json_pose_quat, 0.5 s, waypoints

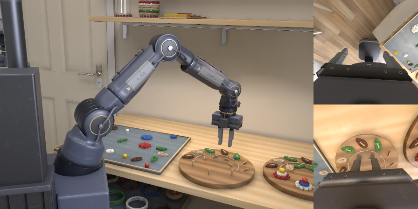R 128 -719 84, 0 0 -100, -70 -72 0, 29. L 431 112 291, 0 0 -100, 0 -100 0, 110. Base. Camera -940 -178 582, 93 -22 -28, -23 -97 2
{"right": {"position": [0.128, -0.719, 0.084], "rotation": [0.000, 0.926, -0.377, 0.001], "gripper": 0.029}, "left": {"position": [0.431, 0.112, 0.291], "rotation": [0.001, -1.000, 0.000, 0.001], "gripper": 0.110}, "base": [0.000, 0.000, 0.000]}

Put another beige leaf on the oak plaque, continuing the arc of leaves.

{"right": {"position": [0.173, -0.596, 0.085], "rotation": [-0.001, 0.724, -0.690, -0.001], "gripper": 0.036}, "left": {"position": [0.431, 0.111, 0.291], "rotation": [0.000, -1.000, 0.000, 0.000]}}
